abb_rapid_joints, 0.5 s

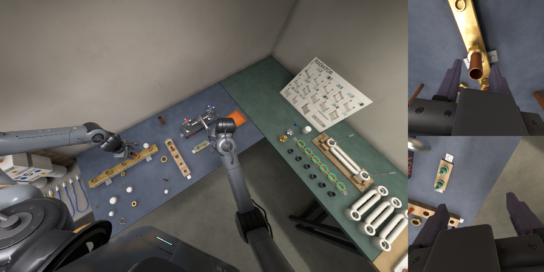R joints 19 -9 -37 84 17 -106 22, 462 33 231, 0 0 -100, 0 -100 0, 94. L joints 51 86 -103 107 -39 -16 -140, 242 492 139, 1 0 -100, 89 45 1, 46. Torso joints 637. Base. Head 22 69. Camera 212 21 944, 34 14 -93, 37 -93 0
T_ROB_R: MoveAbsJ [19.4,-9.4,-37.4,84.1,16.9,-105.7,21.9], vmax, fine, tool0;
T_ROB_R: g_MoveTo 94.0;
T_ROB_L: MoveAbsJ [50.7,86.2,-102.8,106.9,-39.3,-15.7,-139.9], vmax, fine, tool0;
T_ROB_L: g_MoveTo 45.6;
Set_torso [637.1];
Set_base [0.0,0.0,0.0];
Set_head [21.9,68.7];

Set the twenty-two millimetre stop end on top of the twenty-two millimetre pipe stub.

T_ROB_L: MoveAbsJ [49.3,93.2,-100.6,115.4,-41.0,-17.6,-92.9], vmax, fine, tool0;
T_ROB_L: g_MoveTo 49.6;
Set_head [22.0,68.7];
